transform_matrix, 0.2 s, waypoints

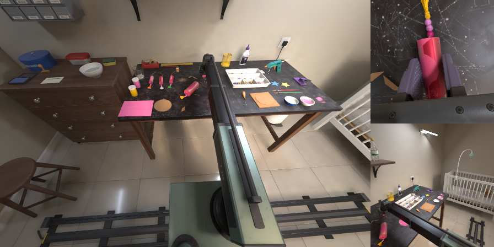R 1014 -39 32, 53 0 -85, -1 -100 0, 29. Base. Camera 31 166 592, 62 -3 -78, -5 -100 0
matrix: 0.847 -0.008 0.531 1.014 -0.007 -1.000 -0.004 -0.039 0.531 -0.001 -0.847 0.032; gripper: 0.029
base: 0.000 0.000 0.000

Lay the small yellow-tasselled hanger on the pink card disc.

matrix: 0.844 -0.008 0.536 1.014 -0.007 -1.000 -0.004 -0.039 0.536 -0.001 -0.844 0.060; gripper: 0.027
